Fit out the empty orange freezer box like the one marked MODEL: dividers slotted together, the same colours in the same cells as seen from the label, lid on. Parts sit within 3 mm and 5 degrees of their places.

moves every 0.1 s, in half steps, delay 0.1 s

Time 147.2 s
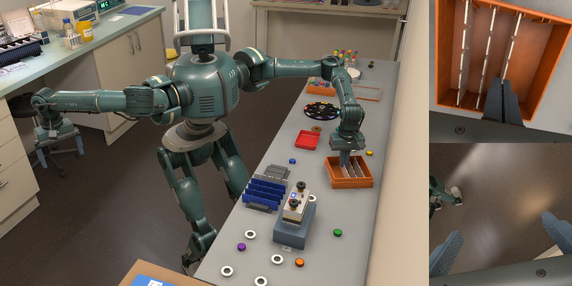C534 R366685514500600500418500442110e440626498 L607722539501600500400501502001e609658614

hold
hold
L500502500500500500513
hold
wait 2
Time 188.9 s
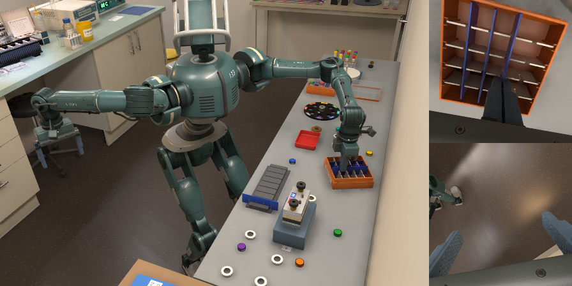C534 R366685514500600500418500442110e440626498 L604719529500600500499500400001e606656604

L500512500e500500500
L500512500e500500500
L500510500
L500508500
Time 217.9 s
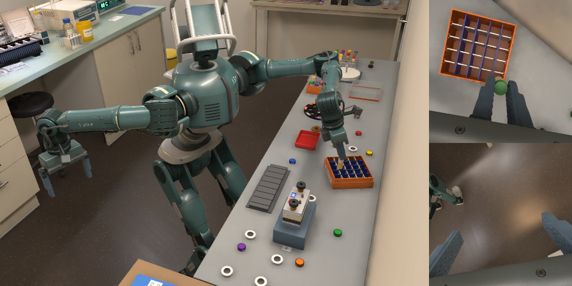C534 R383685479500600500429500429110e459626477 L598697520532595500500500400017e598645593

hold
L500500500
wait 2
L501504501
L501512501
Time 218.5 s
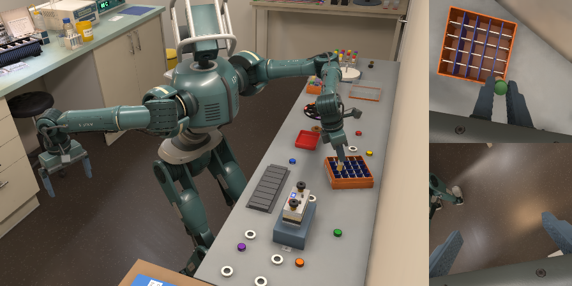C534 R383685479500600500429500429110e459626477 L598699520532595499500500400017e598646593

L501526501500502500500
L501538501
L501548501
L500554500e503522497
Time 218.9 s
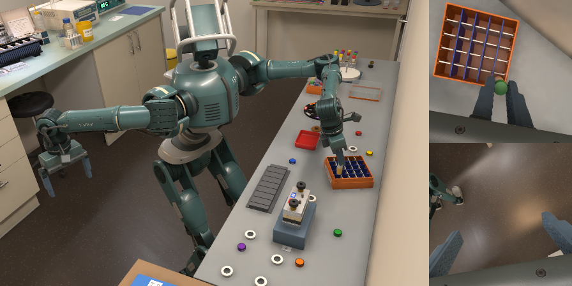C534 R383685479500600500429500429110e459626477 L598704520532595499499500400017e598649593

L500550500e501518496
L500542500e501516499
L500526500
L499514499
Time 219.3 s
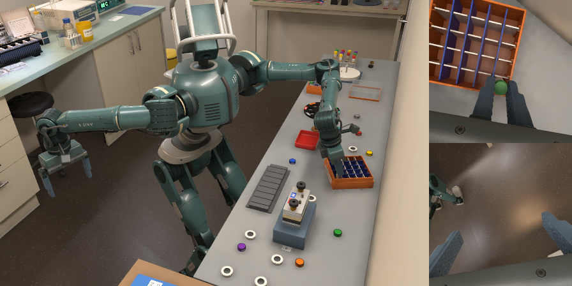C534 R383685479500600500429500429110e459626476 L599715520532595499499500400017e599653593

hold
hold
hold
L499504501500500500510
L499504501500500500509
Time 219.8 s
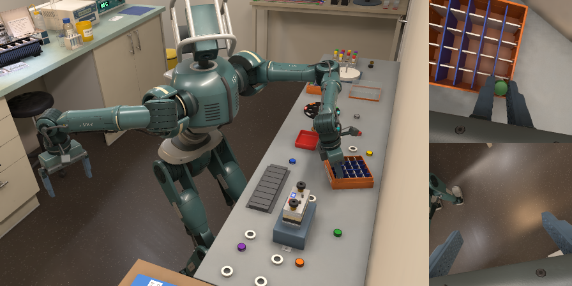C534 R382685480500600500429500429110e459626477 L599716520533595499499500400017e599654593

hold
hold
L501494501
L501484501
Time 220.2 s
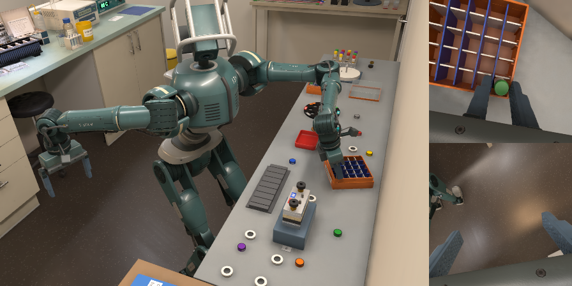C534 R383685479500600500429500429110e459626477 L598717520533595499499500400026e599654593

L503472503
L506460508
L513456524
L525462543
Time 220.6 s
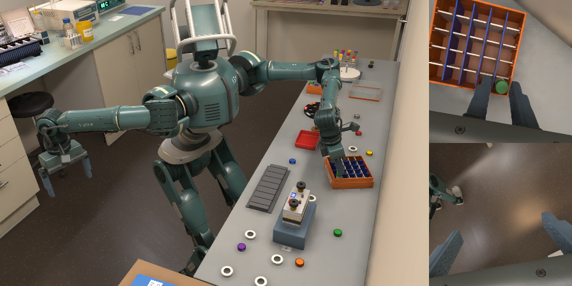C534 R383685479500600500429500429110e459626477 L599711521533595499499499400026e599652594

L537476563500500500503
L548490581e521490583
L554498589
L554500589
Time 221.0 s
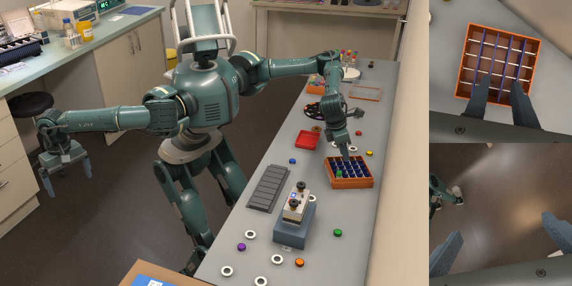C534 R383685479500600500429500429110e459626477 L607705534533594499499499400029e603649608

L552502590
L552500590
L552500590501498501500
L554500589e489508588
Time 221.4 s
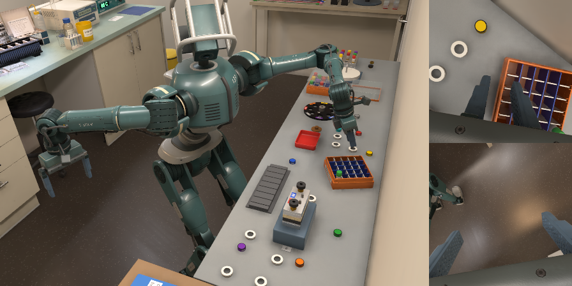C534 R383685479500600500429500429110e459626477 L619705554533594499498499400029e605651630

L555500590e483508588
L552500590e480514580
L554500589e476514579
L555500590
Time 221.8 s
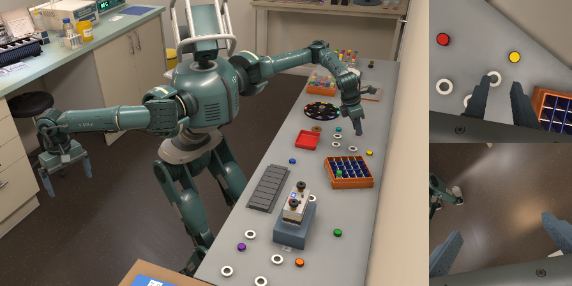C534 R383685480500600500429500429110e459626477 L630705574532595499499500400029e602654649

L555500590
L554500589500500500500
L554500589
L552500590
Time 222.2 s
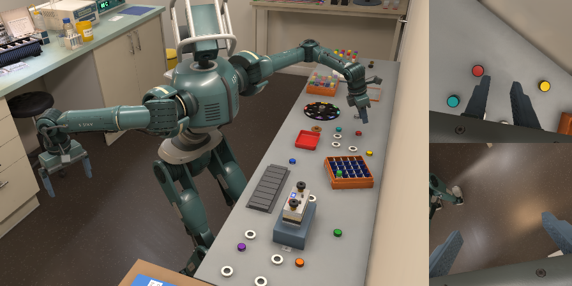C534 R383685479500600500429500429110e459626477 L642705594532595499499500400029e595658664

L554500592
L554500589
L554500589
L554500589
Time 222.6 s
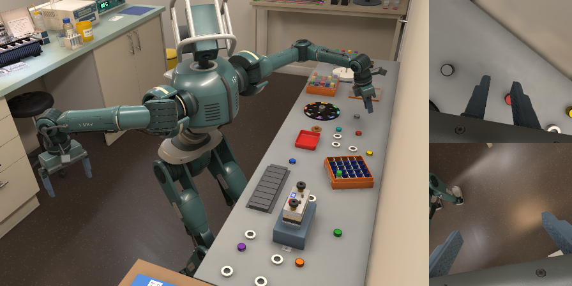C534 R383685480500600500429500429110e459626476 L654705614532595499499500400029e589661673

L551500586
L546500576
L536500558
L522500538
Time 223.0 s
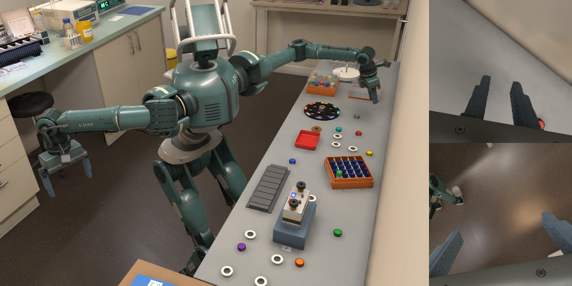C534 R383685480500600500429500429110e459626476 L665705633532595499499500400029e586662676

L512500519
L504500507
L501500501
hold
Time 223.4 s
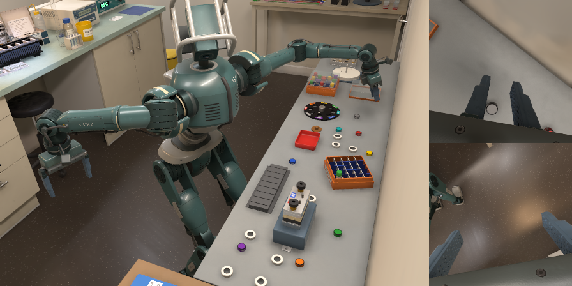C534 R383685479500600500429500429110e459626476 L668705638532595500499500400029e586662676

hold
B500501500
B500503502
B499507504
B499510505
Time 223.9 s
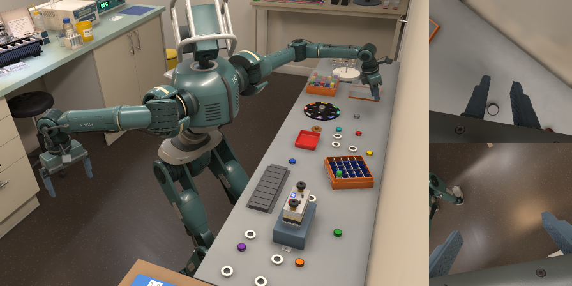C534 R384685480500600500429500429110e459626477 L669705640532595500500500400029e586662677

B499513507
B499516509
B499520510
B498523511
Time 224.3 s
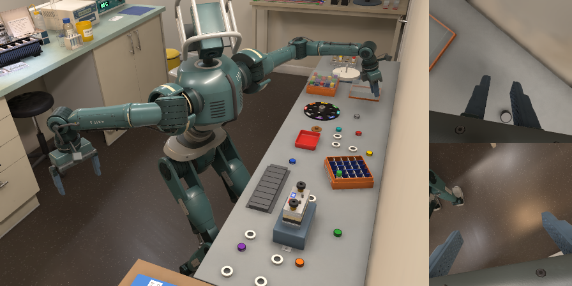C534 R390685482500600500431500427110e465626481 L672705649532595501502500400029e588662683

B498525513
B497527515
B497530516
B497532517
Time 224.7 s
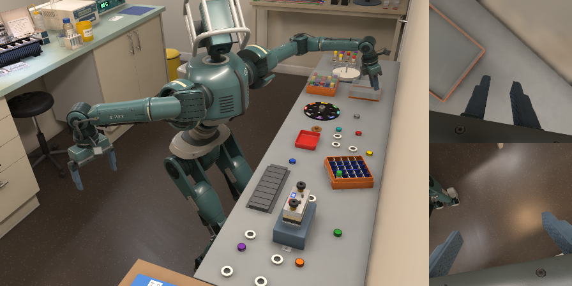C534 R402685487500600500434500425110e477626489 L677705666532595502506500400029e592662696

B497533517
B497535518
B497537519
B497538520
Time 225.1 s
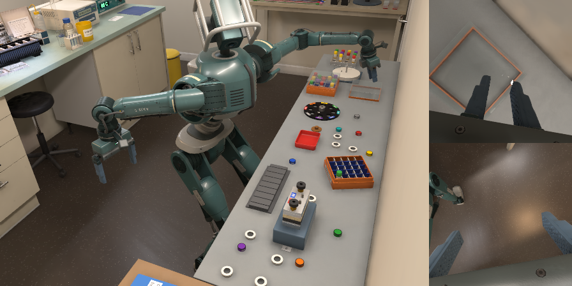C534 R418685495500600500438500421110e492626500 L682705688532595504512500401029e595662713

B496538520
B496538521
B496538521
B497538520
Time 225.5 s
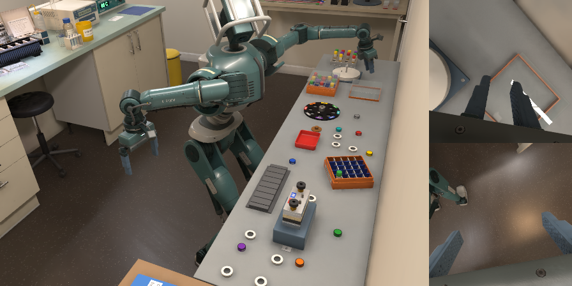C534 R435685505500600500444500417110e508626514 L686705714532595506518500402029e598662733

B497538519
B497537519
B497536519
B497535519
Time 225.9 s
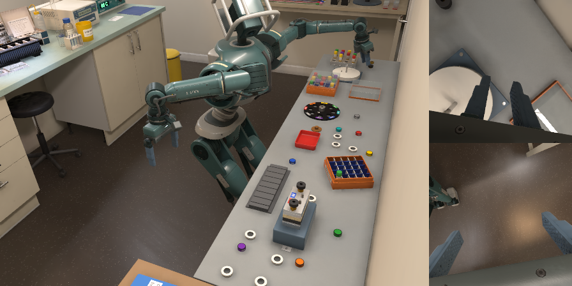C534 R451685515500600500449500414110e524626529 L690706739531595508524500403029e600662753

B497533518
B497531516
B497529515
B497526514
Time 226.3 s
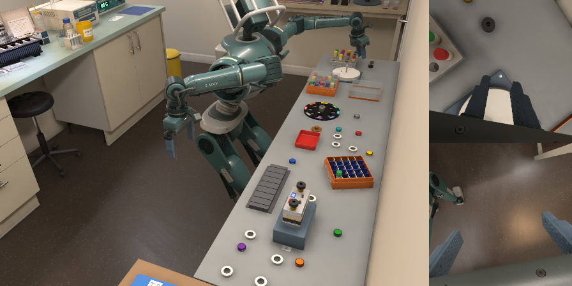C534 R464685525500600500453500412110e537626543 L691705761531595509529500404029e601662771

B498523512
B499521511
B499518510
B499515508
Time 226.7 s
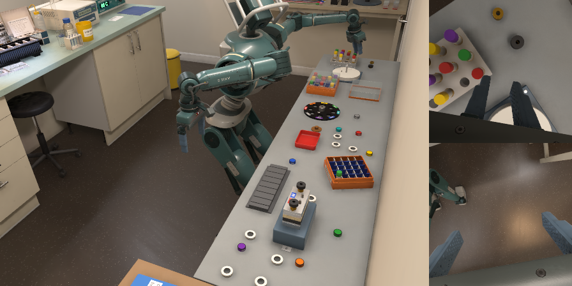C534 R474685532500600500456500410110e545626553 L691705776531595510532500405029e601662783

B499512506
B499508504
B499505503
hold
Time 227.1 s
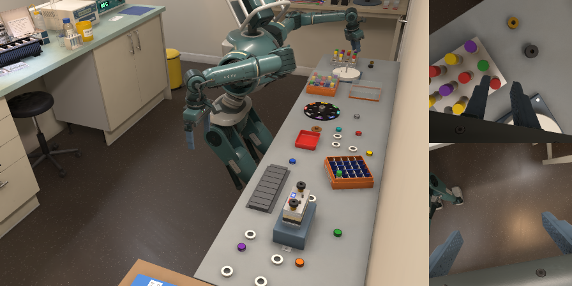C534 R478685535500600500458500409110e550626559 L691706783530595511534500406029e601662790

hold
hold
L499506499
L497514500
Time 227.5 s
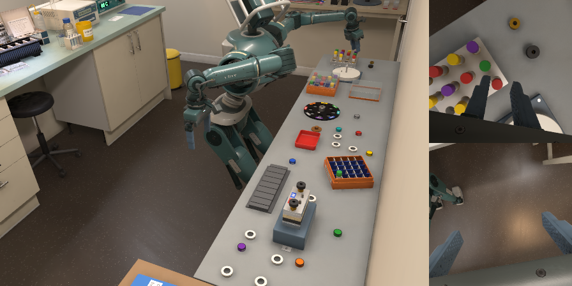C534 R478685535500600500458500409110e550626559 L691705783530595511534500406029e600662791

L496526502
L494534500500498500500
L496536499
L499534499
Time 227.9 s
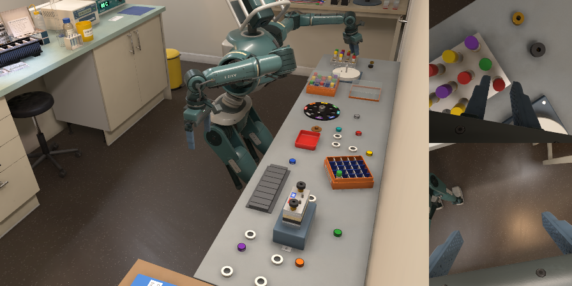C534 R478685535500600500458500409110e550626559 L690712784530595511535500406029e599663791

L500524500
L500516500
hold
L500502500501500499500
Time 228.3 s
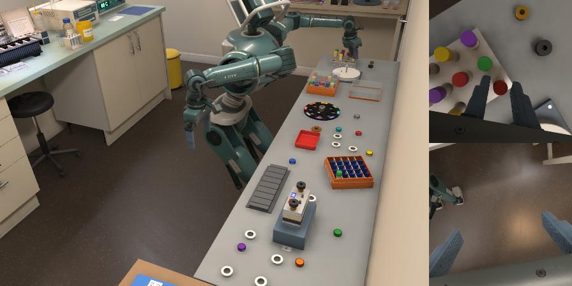C534 R478685536500600500458500409110e550626559 L690716784530595511535500406029e599663791

L500498500501500499485
hold
hold
L500500500
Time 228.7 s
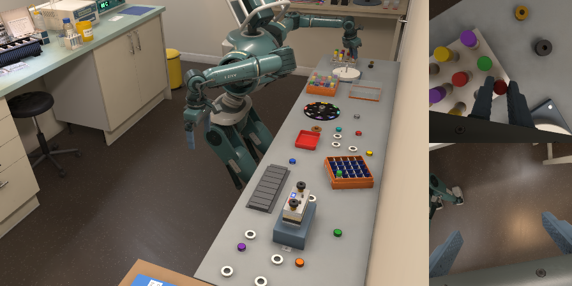C534 R478685536500600500458500409110e550626559 L690716784531594512535501406018e599663791

L500498500500500500495
L500490500
L500478500
L500460500
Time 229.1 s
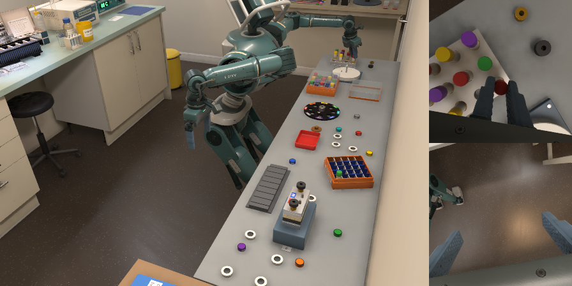C534 R478685536500600500458500409110e550626559 L690715784531594512535500406017e599663791

L500442500
L500428494
L499426483
L497442462
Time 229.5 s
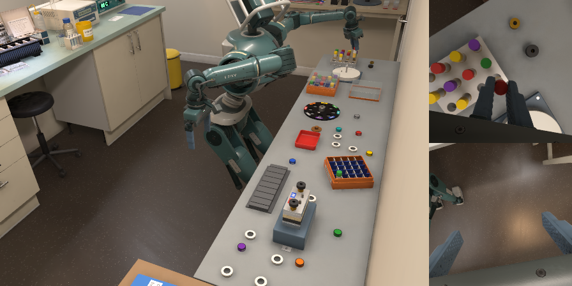C534 R478685536500600500458500409110e550626559 L689701783531594512535500406017e599662791

L495460438
L492480415
L490494400
L490500394
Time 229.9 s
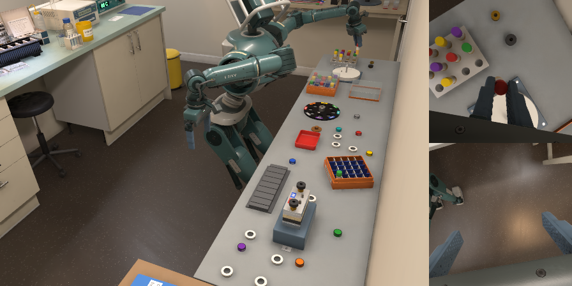C534 R478685536500600500458500409110e550626559 L688694768531594512535501406017e603661789

L491502390499502501500
L491500390e539486471
L490500391e544482465
L490500391e545482460
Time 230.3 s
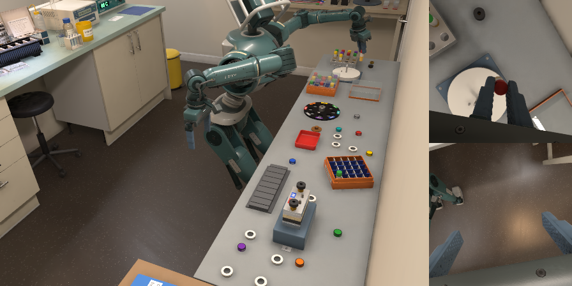C534 R478685535500600500458500409110e550626559 L686694743531594512534500406017e611659784

L490502391e548484455
L490500391e551482446
L490500391
L491500390
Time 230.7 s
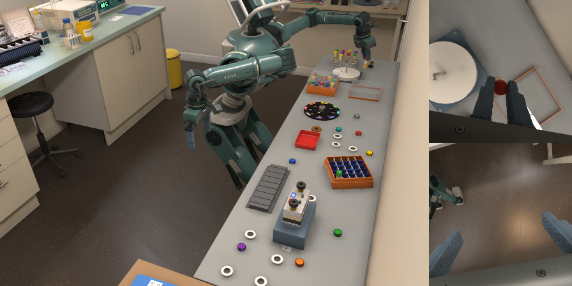C534 R478685536500600500458500409110e550626559 L684694719531594512534500406017e621655774

L491500390
L491500393
L491500393
L490500391e536484415
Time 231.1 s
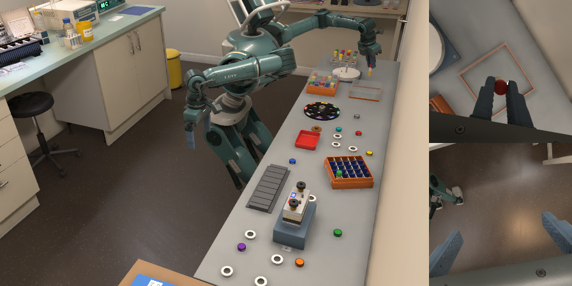C534 R478685535500600500458500409110e550626559 L682694695531595511534500406017e632652759

L490500391e530484413
L491498390e525488406
L491500393500502500500e520494403
L491500401e511494412
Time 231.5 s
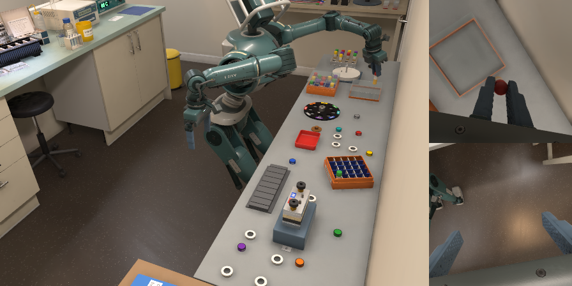C534 R478685536500600500458500409110e550626559 L680694671530595511534500406017e639649739

L492500418
L494500442
L498500465
L499500483
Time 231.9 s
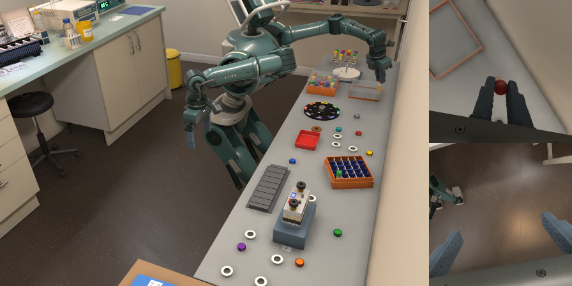C534 R478685535500600500458500409110e550626559 L678694655530595511533500406017e641648722

hold
hold
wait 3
B500498499
B500495498
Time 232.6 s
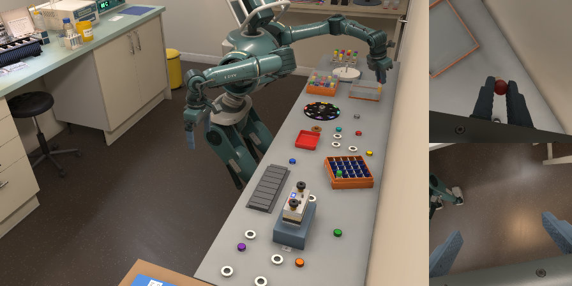C534 R478685535500600500458500409110e550626559 L678694654531595511533500406017e641648720

B501492496
B501489494
L500500500 B501485492
B501482491
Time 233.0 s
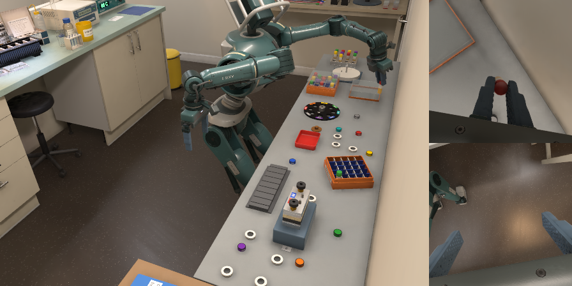C534 R475685533500600500457500410110e548626556 L677694649531595511532500405017e640648716

B501479490
B501477488
B502474487
B502472485
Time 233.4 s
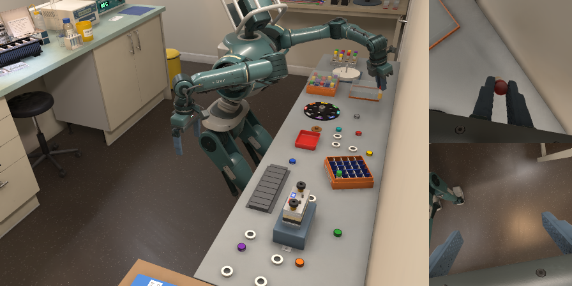C534 R467685527500600500454500411110e540626547 L672694636531595510529500404017e638648704

B502469484
B502467483
B502466483
B502465482
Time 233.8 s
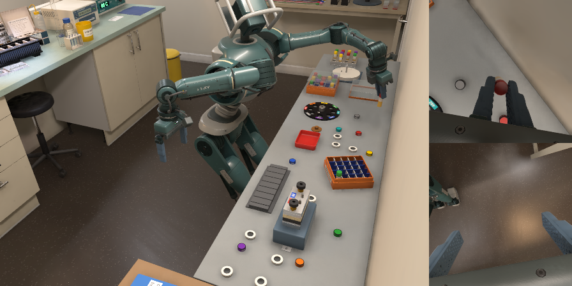C534 R455685517500600500450500413110e529626534 L665694617531595508525500403017e634648686

B502463481
B502462481
B502461481
B502461480
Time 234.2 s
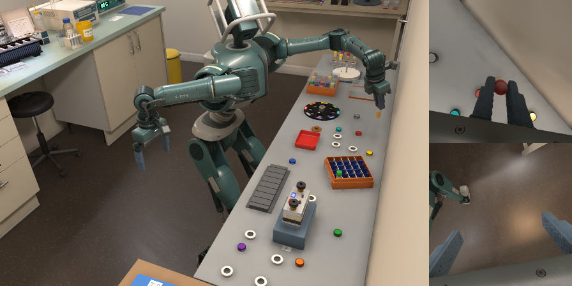C534 R440685507500600500445500416110e515626519 L655694594532595506519500402017e628648665

B502461480
B502462480
B502462481
B502463481
